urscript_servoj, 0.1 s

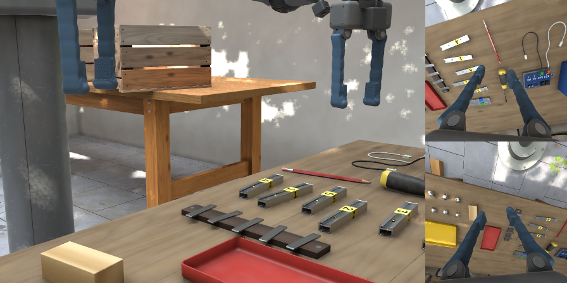R joints 77 8 -78 81 118 -121 66, 533 40 926, -1 0 -100, -73 68 1, 52. L joints 36 64 -32 92 111 -121 57, 491 503 875, 0 -1 -100, -1 100 -1, 56. Camera 1162 -73 971, -89 40 -20, 41 91 -1
servoj([1.3396, 0.1412, -1.3603, 1.4220, 2.0530, -2.1198, 1.1461]) # right
rq_move(149) # right
servoj([0.6323, 1.1165, -0.5510, 1.6059, 1.9439, -2.1160, 1.0009]) # left
rq_move(140) # left

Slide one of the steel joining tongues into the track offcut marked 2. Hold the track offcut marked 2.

servoj([1.2319, 0.0009, -1.2919, 1.2501, 1.8834, -2.1173, 0.7181]) # right
rq_move(194) # right
servoj([0.7365, 0.9354, -0.5868, 1.4882, 1.8634, -2.2044, 0.7323]) # left
rq_move(179) # left
